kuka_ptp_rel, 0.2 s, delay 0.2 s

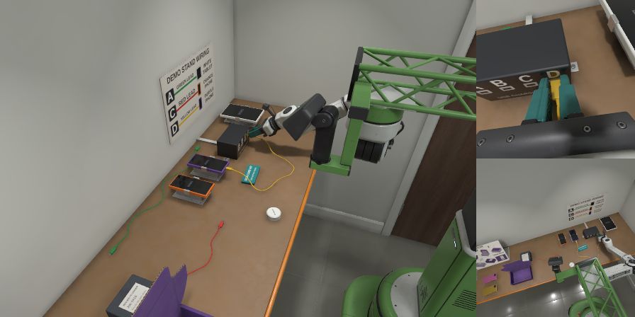R joints 96 89 -127 99 -12 -6 -82, 804 -378 886, 81 -2 -59, -2 -100 1, 16. Torso joints 392. Base. Camera 408 880 1740, 28 -74 -61, -94 -34 -1

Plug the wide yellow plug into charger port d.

PTP_REL {A1 -0.01, A2 0.07, A3 -0.05, A4 0.04, A5 0.03, A6 -0.03, A7 0.03}
GRIP(27.9)
